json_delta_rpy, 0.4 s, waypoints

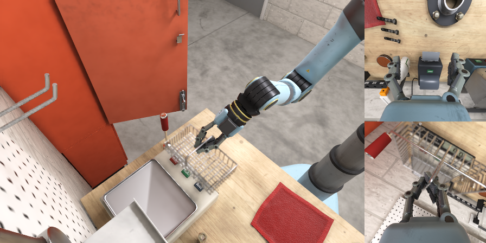R 591 -349 1086, 64 -26 -72, -20 85 -48, 0. L 615 242 1083, 0 0 -100, 0 100 0, 104. Camera 850 -119 1675, -39 -45 -80, -75 66 -1

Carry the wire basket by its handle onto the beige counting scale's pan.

{"right": {"position": {"x": 128.8, "y": 1.1, "z": -1.2}, "rotation": {"roll": 0.0, "pitch": -0.1, "yaw": 0.4}}, "left": {"position": {"x": -0.3, "y": -0.4, "z": 0.0}}}
